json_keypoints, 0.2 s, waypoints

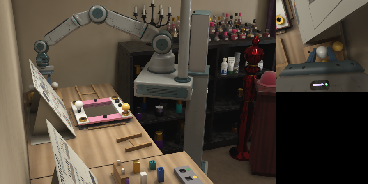R 657 271 83, -12 29 -95, 91 41 0, 37. Base. Camera -247 1867 760, 22 -90 -37, -97 -23 0
{"arm": {"points": [672.1, 236.8, 196.8, 631.3, 259.7, 82.7, 683.0, 282.6, 82.8]}, "base": [0.0, 0.0, 0.000]}

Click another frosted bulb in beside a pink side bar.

{"arm": {"points": [661.1, 230.1, 251.0, 638.3, 262.0, 137.1, 657.0, 269.1, 137.1]}, "base": [-0.2, 0.0, 0.000]}
